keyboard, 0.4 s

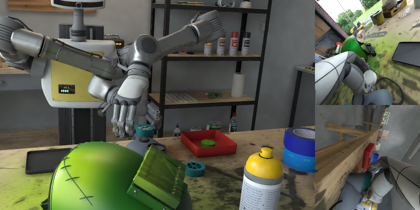R -24 369 983, 29 42 -86, 95 0 32, 54, tips 13 16 134, 25 85 136, 7 85 135, -11 79 131. L -75 323 863, -1 100 0, 23 0 97, 39, tips 14 -24 134, 25 -79 136, 7 -79 135, -11 -73 132. Camera 433, 1 28 96, 100 -5 0

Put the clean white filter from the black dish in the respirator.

R> x15 L> d73 f9 w1 q22 x15
